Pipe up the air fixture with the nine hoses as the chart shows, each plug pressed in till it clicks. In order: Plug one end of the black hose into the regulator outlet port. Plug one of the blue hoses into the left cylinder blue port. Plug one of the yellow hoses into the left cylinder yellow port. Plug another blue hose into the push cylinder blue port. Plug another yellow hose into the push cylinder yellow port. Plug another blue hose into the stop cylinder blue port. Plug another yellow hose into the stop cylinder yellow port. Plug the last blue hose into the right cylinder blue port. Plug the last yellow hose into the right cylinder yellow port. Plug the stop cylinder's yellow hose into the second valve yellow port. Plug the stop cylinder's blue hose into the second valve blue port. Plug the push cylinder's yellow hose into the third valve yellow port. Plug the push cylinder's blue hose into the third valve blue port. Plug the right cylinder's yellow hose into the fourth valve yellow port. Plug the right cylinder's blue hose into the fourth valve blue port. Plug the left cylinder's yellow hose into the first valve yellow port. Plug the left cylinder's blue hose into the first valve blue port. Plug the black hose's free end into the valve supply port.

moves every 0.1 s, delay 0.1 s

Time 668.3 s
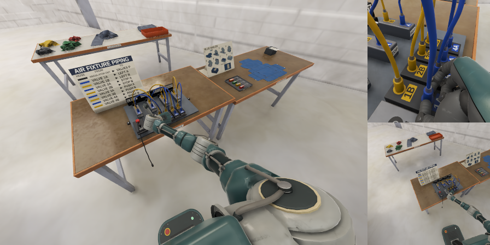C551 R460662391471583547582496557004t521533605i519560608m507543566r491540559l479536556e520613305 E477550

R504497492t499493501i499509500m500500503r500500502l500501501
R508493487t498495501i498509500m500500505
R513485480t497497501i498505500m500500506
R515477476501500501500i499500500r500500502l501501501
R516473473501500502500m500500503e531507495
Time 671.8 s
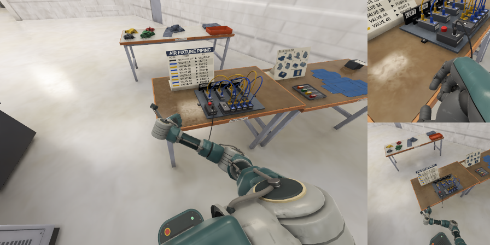C551 R478637366464578551582501557015t517526606i517568608m507543574r490540566l479539559e550621298 E477550

hold
hold
R498499497501500500500
hold
hold
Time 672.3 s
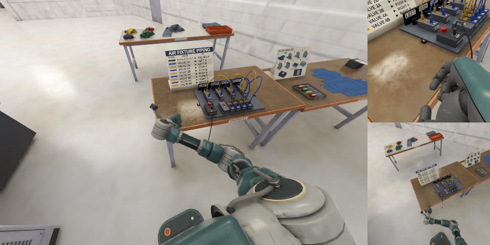C551 R477637366464578551582501557015t517526606i517568608m507543574r490540566l479539559e549621297 E477550

hold
hold
R499503498e500504500
R499511498e500512500
R499519499e500519500
R500525499e500522499
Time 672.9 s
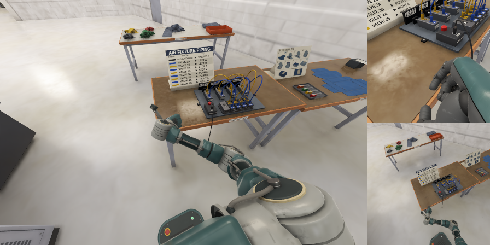C551 R477638365464578551582501557015t517526606i517568608m507543574r490540566l479539559e549621297 E477550

R500525499e501522499
R499523498e500521499
R499519499e500520500
R499518499e500520501
R500515499e500519502
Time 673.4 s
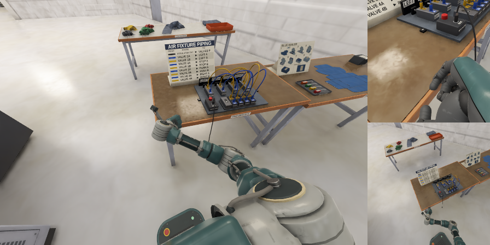C551 R477639366464578551582501557015t517526606i517568608m507543574r490540566l479539559e549621297 E477550

R500508499e500514503
hold
hold
R499500498
hold
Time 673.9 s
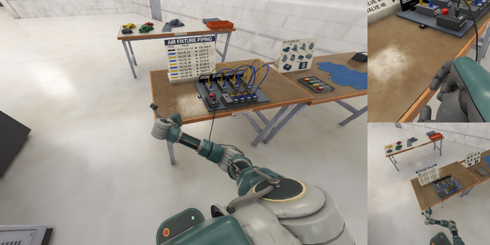C551 R477637366464578551582501557015t517526606i517568608m507543574r490540566l479539559e549620297 E477550

R500500498
R514499497499501500500
R534498495498502499500
R547496493497503498500e539493493
R550496492496503498500
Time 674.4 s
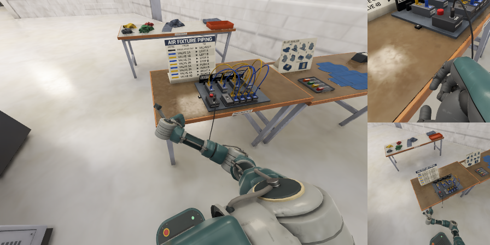C551 R485637365465579551583501555015t517526606i517568608m507543574r490540566l479539559e555620296 E477550

R549497493496503499500
R547497493496503499500
R547496493496503498500e540485489
R548496493496503498500e541480489
R549496493496503498500e541478487
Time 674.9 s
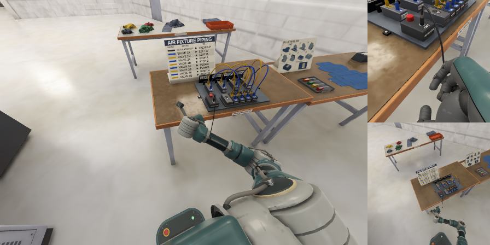C551 R511636362470583546586503551015t517526606i517568608m507543574r490540566l479539559e576615290 E477550

R549496493496503498500e540476485
R548496493497503498500e539473484
R547496493497503498500e538468484
R548498493496503499500
R548501493496503499500
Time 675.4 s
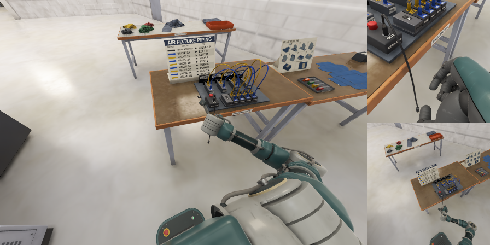C551 R538634358475587542589503546015t517526606i517568608m507543574r490540566l479539559e597601283 E477550

R540513494497502498500
R529529495498502498500
R517541497e503504488
R507547498e495516491
R501549498e489524491
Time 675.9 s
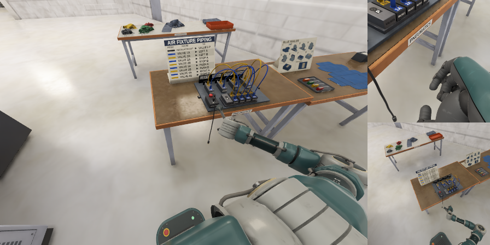C551 R556646356478590538591504542015t517526606i517568608m507543574r490540566l479539559e607590275 E477550

R500550498e487526491
R500550498500500500500
R500549498
R500548498
R500549498e481523496
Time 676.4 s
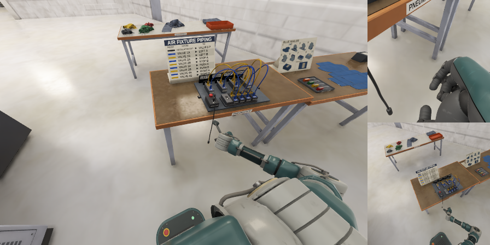C551 R557673356478590538590504542015t517526606i517568608m507543574r490540566l479539559e600604270 E477550

R499549498e480521498
R500549499e478522499
R500549500e475522501
R499548503e472522504
R498547508e467521509
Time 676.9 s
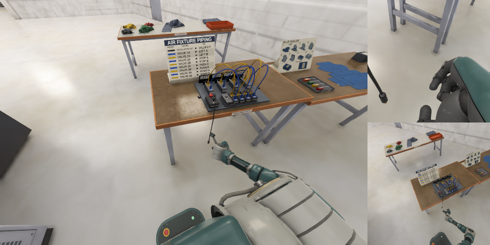C551 R557700356478590538590504542015t517526606i517568608m507543574r490540566l479539559e588617268 E477550

R497546511e462520514
R497531509
R498512503
hold
hold
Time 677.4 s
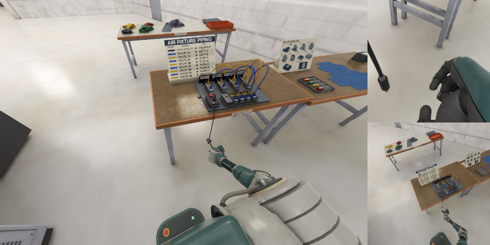C551 R556719360478590538590504543015t517526606i517568608m507543574r490540566l479539559e574625272 E477550

hold
R500499500
R498500506500500501500
R493503523500501505500
R488506537500501507500
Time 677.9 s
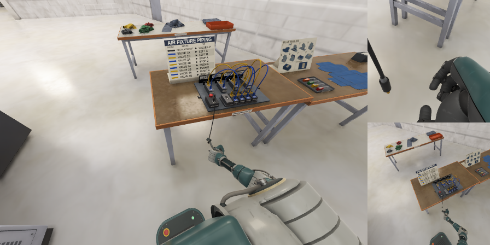C551 R555720363476589538590506542015t517526606i517568608m507543574r490540566l479539559e573625274 E477550

R485506539501501506500
R487504530501501504500
R493501515
R498499503500500500500
hold
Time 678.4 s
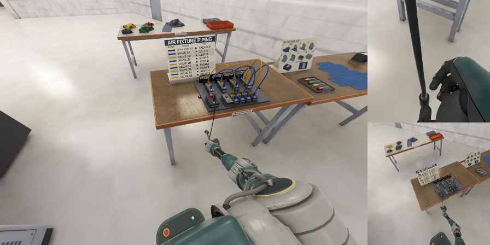C551 R550722378470587539590513541015t517526606i517568608m507543574r490540566l479539559e558625286 E477550

hold
hold
hold
hold
hold
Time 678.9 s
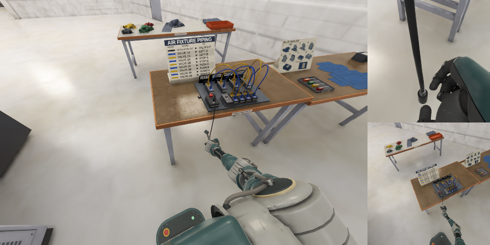C551 R549722378470587539590513541015t517526606i517568608m507543574r490540566l479539559e558625287 E477550

hold
hold
hold
hold
hold
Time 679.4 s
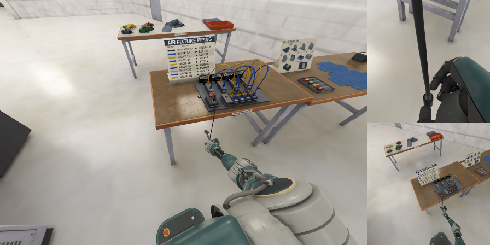C551 R549722378470587539590513541015t517526606i517568608m507543574r490540566l479539559e558625287 E477550

hold
hold
hold
hold
hold
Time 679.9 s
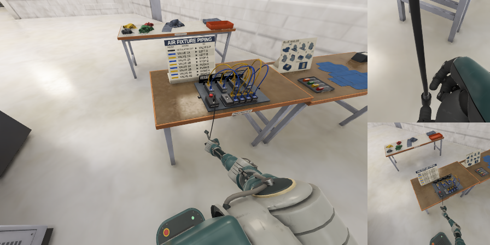C551 R549722378470587539590513541015t517526606i517568608m507543574r490540566l479539559e558625287 E477550

hold
R499498500i500499500
R497498504t500505500i501495500
R495498509
R496499507i501495500
Ri500495500
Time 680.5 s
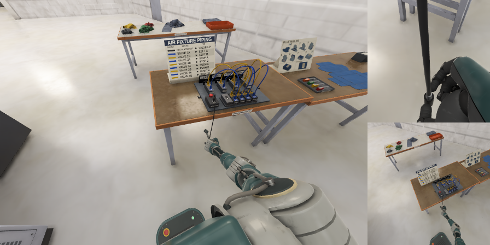C551 R548722380470587539590513541009t517529607i518564608m507543574r490540566l479539559e556625289 E477550

Rt500501500i500495500
Rt500502500i500495500
Rt500503500i501495500
Rt500500499i500499499
Rt501507496i502492495m500500499r500501498l500500499
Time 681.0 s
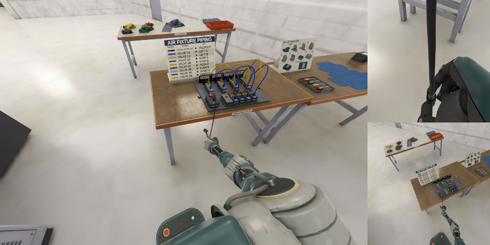C551 R548722381470587539590513541004t517532607i518558609m507543574r490540566l479539559e555624289 E477550

Rt502516491i503485490m500500497r500500497l501500497
Rt503522487i504480486
Rm500500497r500500497l501501497
Rt503521488i504479485m500500497r500500497
Rm500500497r500500497l500500498
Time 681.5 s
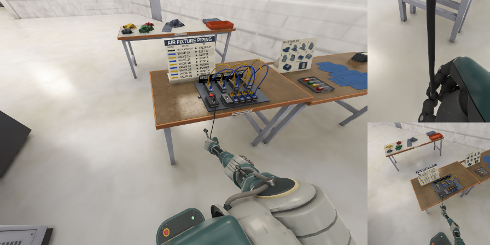C551 R548722381470587539590513541000t517536604i519556607m507543571r491540563l479539556e555624289 E477550

Rt501516491i503485490m500501498r500500497l500500498
Rt501515491i503488492m500501498l500500498
Rt501516491i503487492m500501498r499501497l500501498
Rt501517490i503486491m500500499l500501498
Rt501515491i503488492
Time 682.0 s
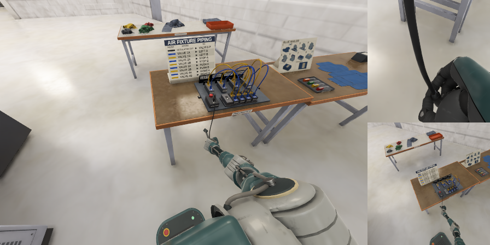C551 R548722381470587539590513541000t519539605i520549606m507546563r490540559l479540553e555624289 E477550

Rt500506495i501497496m500498503r500500502l501500502
Rt499494500i499511500m500496506r500499506l500499503
Rt498487501i497518501m500499510l500498506
Rt498487502i498517502m500500510l500499505
Rt498489502m499501507r500500502
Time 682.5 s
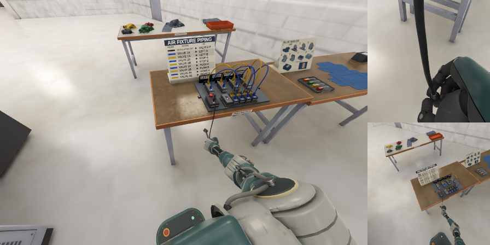C551 R548722381470587539590513541002t519534606i519559607m507542568r490540562l479540556e555624289 E477550

Rt500496500i500503500m499500503r500500502
Rt500500499l500500501
Rm500500499r500501502
hold
hold
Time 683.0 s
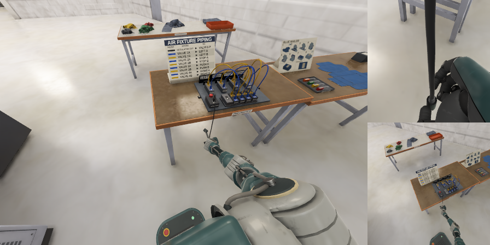C551 R548722381470587539590513541015t517526606i518569607m506543575r490540565l478539559e555624289 E477550

hold
R502498494501500500500
R506498483504500499500
R511498472507500498500e526506473
R512498468508500497500e527505470
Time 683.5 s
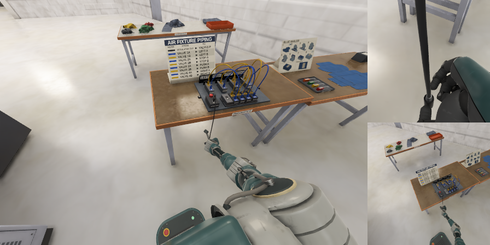C551 R549722378470586541590511542015t517526606i517569607m506543574r490541566l478539559e559625285 E477550

R510498473507500498500
R504499486
R501499496
hold
hold
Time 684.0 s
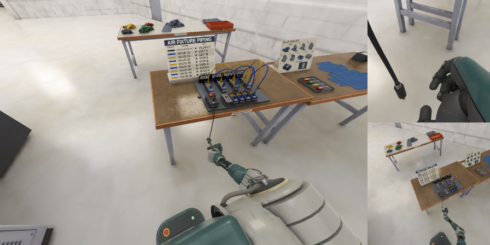C551 R553721368473583549591505542015t517526606i517569607m506543574r490541566l478539559e567627276 E477550

hold
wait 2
R501499500
hold
R500499499
hold
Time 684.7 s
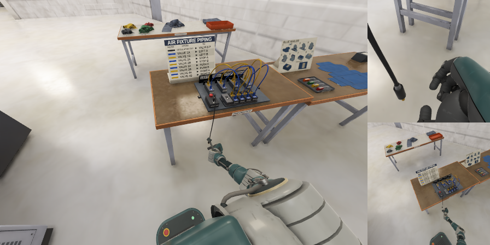C551 R554721368473583549591505542015t517526606i517569607m506543574r490541566l478539559e567627276 E477550

R499499500
R495500509
R490500519499500499500
R489500522
R491500518499500500500
R495499510
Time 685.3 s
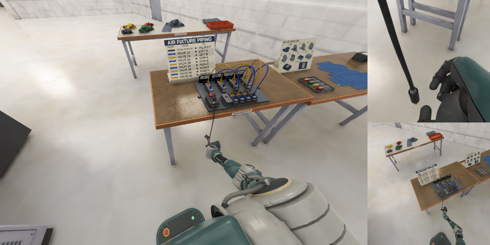C551 R551721375473583548591505542015t517526606i517569607m506543574r490541566l478539559e561627281 E477550

hold
hold
R498499502t500501500i500499500
R497500505t500504500i500495500
R497500504
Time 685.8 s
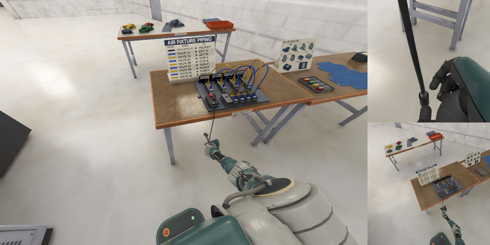C551 R549721378473584548591505542015t517526606i517568607m506543574r490541566l478539559e557626285 E477550

Rt500504500i500495500
Ri500495500
R500498499i500495500
Rt500502500i500495500
Rt500503500i500495500
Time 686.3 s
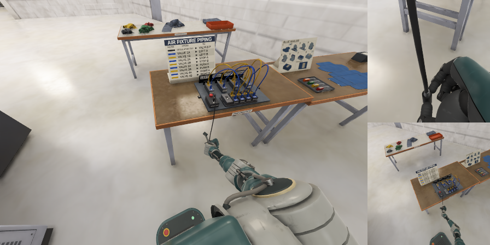C551 R549722379473584548590505542006t517531606i518561608m506543574r490541566l478539559e556626286 E477550

Rt500503500i500495500
Rt501502499i501496498
Rt501509495i502491494m500500498r500500497l501500498
Rt502516490i503485489m500500497
Rt502518489i504483488m500500497r500500497l501500497
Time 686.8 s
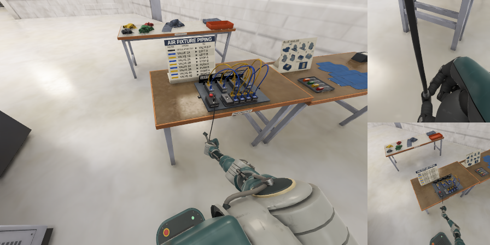C551 R549722380473584548591505542002t518533607i519557608m506543573r490541566l478539559e556626286 E477550

Rt502520488i503481487m500500497r500500497
Ri503481487m500500497l502497500
Ri504481487
hold
hold
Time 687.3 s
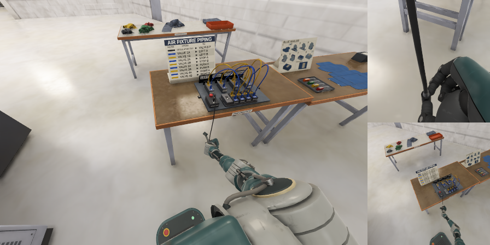C551 R549722380473584548591505542002t517534607i519558608m506543568r490540562l480537557e556626286 E477550

hold
hold
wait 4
Rt501510494i502490494l500499500
Rt501500500i500499500l500500501
Rt500499500i500501500l500501500
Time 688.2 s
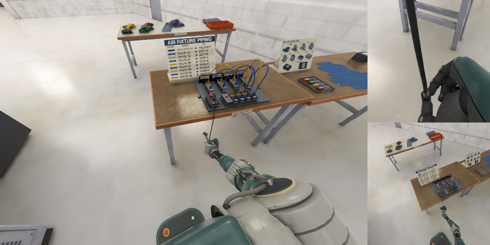C551 R549722380473584548591505542002t517534607i518558609m506543568r490540562l480536557e556626286 E477550

Rt500498500i500502500l500501500
Rt500497500i500503500
Rt500497500
Rt499492499i499509499m500500502r500500502l500501501
Rt499495500m500500504
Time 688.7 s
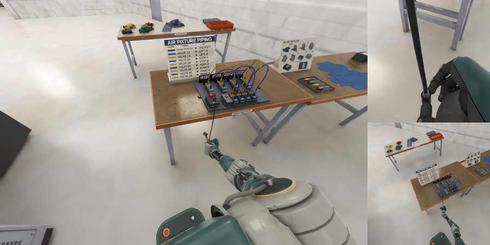C551 R549722380473584548591505542007t518530607i518561609m506543568r490540561l479537557e556626286 E477550

Rm500500505r500500502
Rr500500502l500501501
Rt500501500r500500502
Ri500499500m500501501r500500502
Rl500501501
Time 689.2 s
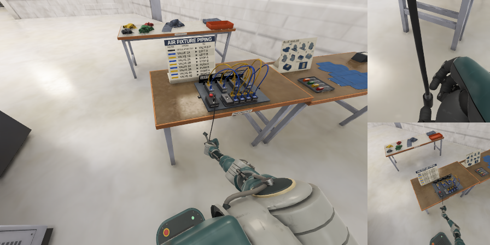C551 R549722380473584548591505542015t517525607i517569608m506543573r490540565l479538559e556626286 E477550

hold
R502499493
R507498483
R511497475
R512496473e528498480
R508496480499500501500e521497486
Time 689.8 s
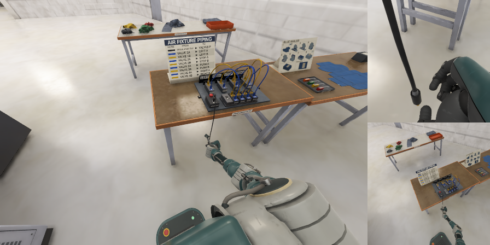C551 R552721373473584548591505542015t517526607i517568608m506544574r490540566l479539560e562627280 E477550

R503498490e509498494
R500499498500500500500
hold
hold
hold
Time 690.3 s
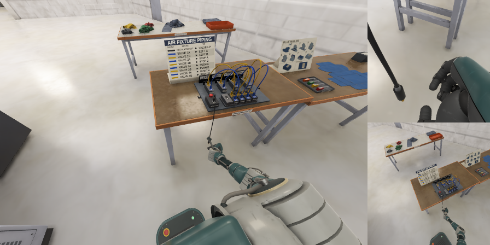C551 R554721369473584547591506542015t517526607i517568608m506544574r490540566l479539560e568626276 E477550

R494501510
R489502521501500500500
R487501523
R491501516
R496500508
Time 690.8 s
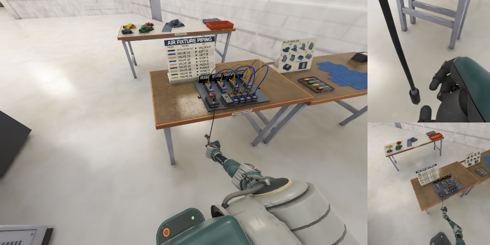C551 R550722375472584548591506542015t517526607i517568608m506544574r490540566l479539560e560627282 E477550

hold
hold
hold
R497498503t501504500i501495500
R496498506
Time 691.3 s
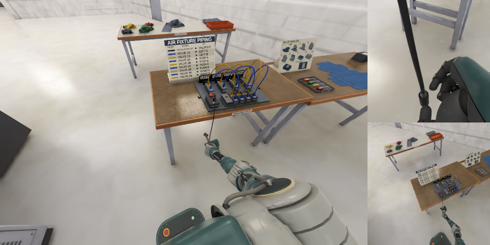C551 R549722378473584548591506542015t517526607i517568608m506544574r490540566l479539560e557626285 E477550

R496499505t500504500i500495500
Ri500495500
Rt500502500i500495500
Rt500502500i500495500
Rt500503500i500495500
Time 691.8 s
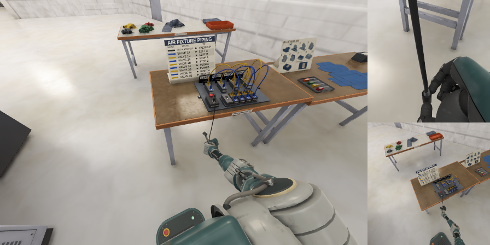C551 R548722380472584548591506542006t517531607i518560608m506544574r490540566l479539560e555626286 E477550

Rt500504500i501495500
Rt500500499i500499499
Rt501507495i502492494m500500499r500500499l500500499
Rt502516490i503485489m500500497r500500497l501500497
Rt503522487i504481486
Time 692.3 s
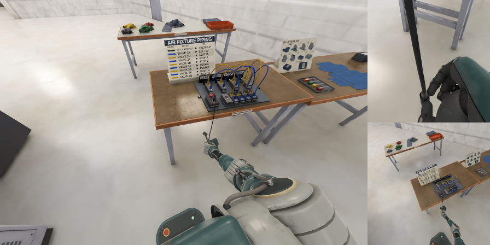C551 R548722380473584548591506542003t517533607i519557608m506544574r490540566l479539559e555626286 E477550

Rt502518489i503484489m500500497r500500497l501501497
Rt501513492i502487492m500500497r500500497l501501497
Rt501511493i502489493l502497501
hold
Rm500500499
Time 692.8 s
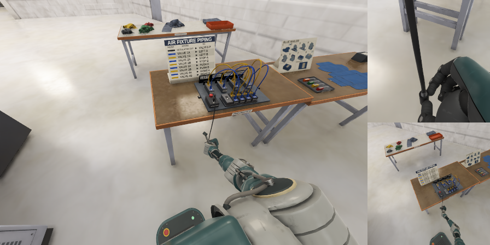C551 R548722380473584548591506542002t518533607i519557608m506544569r490540561l480539555e555626286 E477550

hold
hold
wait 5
Rt501506497i501494497l499500500
Rt499500500i500499500l500500501
Rt500499500i500501500l501500500
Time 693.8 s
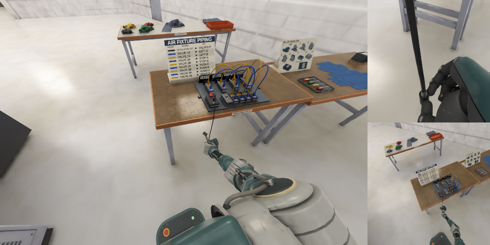C551 R548722380473584548591506542002t518533607i519557608m506544568r490540561l480536557e555626286 E477550

Rt500498500i500502500l501500500
Rt501497500i500503500
Rt500494500i499508500m500500502r500500502l500501501
Rt499493501i498509500m500500504l499502502
Rt499496500m500500505
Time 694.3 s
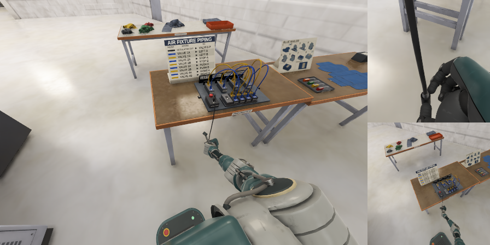C551 R548722380473584548591506542010t518528607i518563608m506544569r490540562l480537558e555626286 E477550

Rr500500502l500502501
Ri500501499m500500502
Rr500500502
Rm500500501r500500502
hold
